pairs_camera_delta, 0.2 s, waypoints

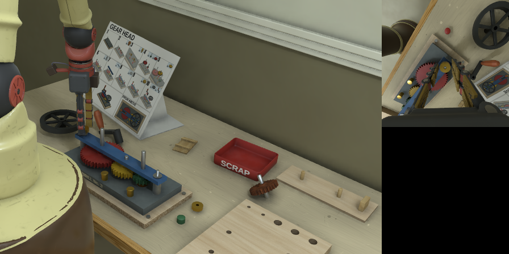R -313 -8 1403, -8 87 50, -1 -50 87, 38. Base. Camera 823, 8 -87 -48

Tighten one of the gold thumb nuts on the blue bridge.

position x=+0 y=+1 z=+0 rotation rx=+2.3 ry=-25.7 rz=-14.3 | base forward=+0 left=+0 turn_left=+0.0
